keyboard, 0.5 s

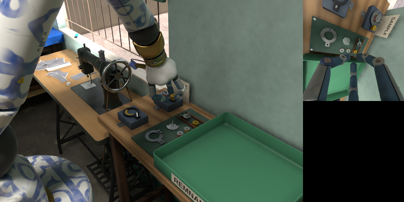R 36 441 739, 26 92 30, 83 -37 42, 19, tips 0 -18 146, 15 9 146, -15 9 146. Base. Camera 588, -3 53 85, 100 5 0

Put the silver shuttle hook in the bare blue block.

> d1 f16 w5 k4 q6 j1
